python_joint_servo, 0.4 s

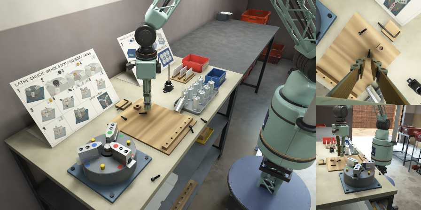R joints -35 37 108 0 35 2, 628 425 73, 0 0 -100, 55 -84 0, 22. Torso joints 77. Base. Camera 94 1133 701, 45 -67 -58, -83 -56 1
arm.servo_j([-0.616, 0.653, 1.886, 0.007, 0.606, 0.032])
arm.gripper.move(0.022)
torso.move(0.077)
base.move(0.000, 0.000, 0.000)

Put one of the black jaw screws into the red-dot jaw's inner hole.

arm.servo_j([-0.619, 0.674, 1.895, 0.004, 0.574, 0.034])
